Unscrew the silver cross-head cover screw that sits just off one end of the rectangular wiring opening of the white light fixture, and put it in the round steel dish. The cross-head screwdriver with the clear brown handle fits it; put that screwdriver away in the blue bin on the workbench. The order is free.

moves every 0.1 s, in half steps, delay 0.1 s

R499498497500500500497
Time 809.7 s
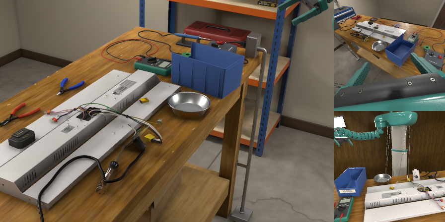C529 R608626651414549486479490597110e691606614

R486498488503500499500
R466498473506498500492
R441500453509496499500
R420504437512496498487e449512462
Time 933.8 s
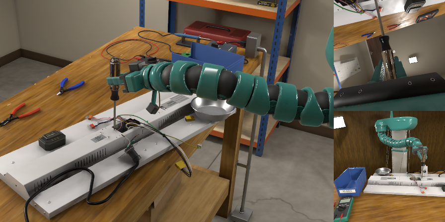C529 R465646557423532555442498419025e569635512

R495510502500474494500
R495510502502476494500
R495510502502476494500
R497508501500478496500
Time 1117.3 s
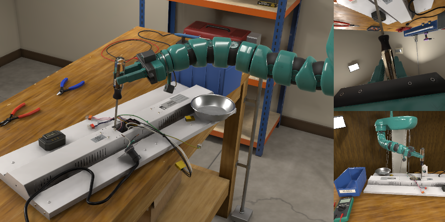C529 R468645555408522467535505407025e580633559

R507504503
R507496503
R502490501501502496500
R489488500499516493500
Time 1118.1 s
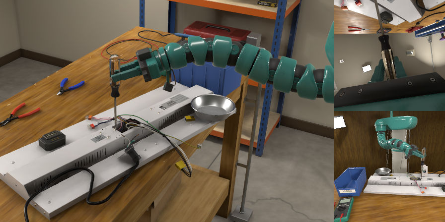C529 R465643556405530487514501401025e579634552

R491498507498552495500
R496500505501556498500e480516401
R503498503502560501500
R510498502502560505500e475502397
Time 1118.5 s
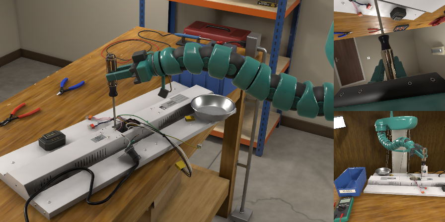C529 R463643558408533522477500403025e575638534

R515498500501560507500e478490400
R520496499503558510500e476476404
R523496496502554512500e476462410
R526496495501546513500e479456429
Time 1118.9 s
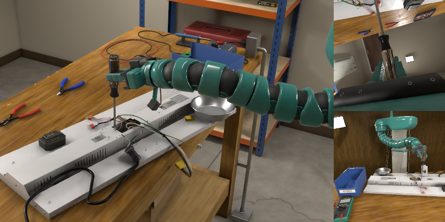C529 R465644558423528557440499420025e570636514

R521496496501530509500
R512496498500514504500
hold
hold
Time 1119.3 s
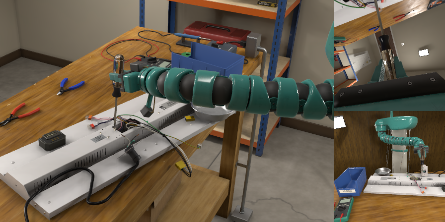C529 R468643557433524570427495432025e567629504

hold
R503500497
R503504497502500501500
R503510497
R503512499500498500500
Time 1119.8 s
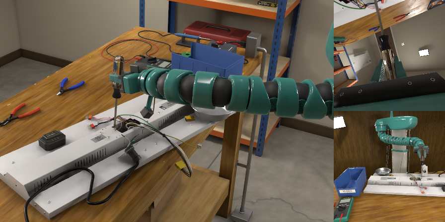C529 R468644557433523571427496432025e566629504

R500510500499494497500
R496510500500488496500
R491510501499480493500
R490510503499476491500
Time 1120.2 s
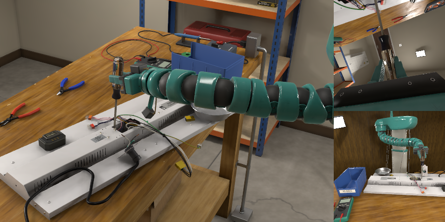C529 R467645557429524566431497428025e567633506

R488510502499474491500
R490510503501472492500
R490510503501472492500
R492510503500474494500
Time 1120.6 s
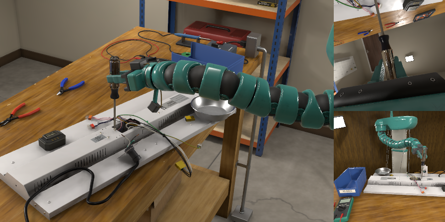C529 R465645557419529551446499416025e570638514

R493510501502476494500
R496510500501476496500
R497510501501478496500
R497510503501478498500
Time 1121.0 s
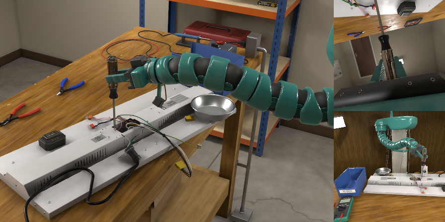C529 R464645557412531537461500408025e572639523

R497510501501480496500
R499510502501482496500
R500510500501482498500
R502510501501482498500e509500536
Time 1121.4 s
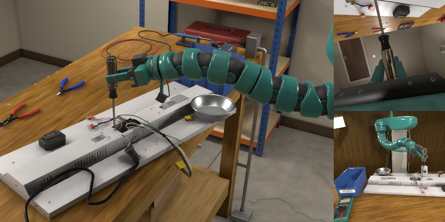C529 R463645557408532524474499403025e575639531

R503510499501482498500
R501510498503482499500
R501510498503482499500
R503510499503482499500
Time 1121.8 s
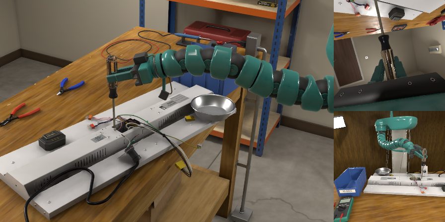C529 R463645557406531512487499401025e577638539

R503508497503482499500
R505510498503482497500
R505510498503482497500
R507510499501482496500
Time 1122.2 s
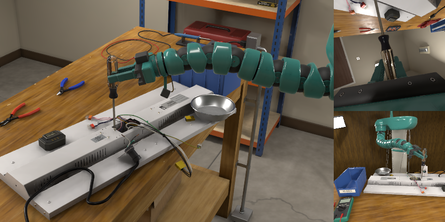C529 R463645557404529501499499400025e579633547

R508510497503480499500
R509510495503480499500
R509510495504478500500
R509510493506476502500
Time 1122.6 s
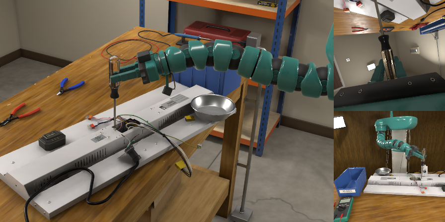C529 R465645556405527488513500401025e580634552

R511510494506476502500
R513510494505476504500
R513512494506478502500
R510510496506482502500
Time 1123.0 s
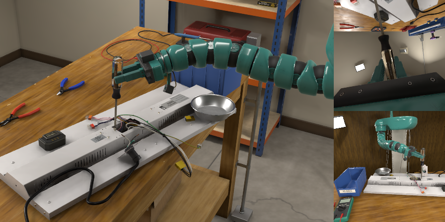C529 R467645555407523472530503405025e580635557

R505508498504490500500
hold
hold
hold
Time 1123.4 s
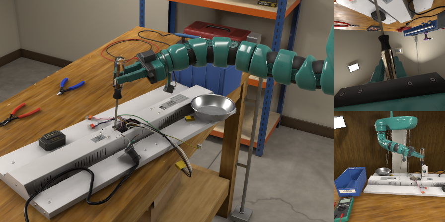C529 R468645555408522466535505407025e580632559

R506506502
R507504503
R507496503
R502490501502502494500
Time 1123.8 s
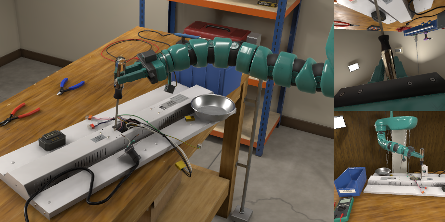C529 R468645555408522466535505407025e580634559

R489488500499516491500
R481490499497532490500
R481494499497542492500
R484498502497546492500
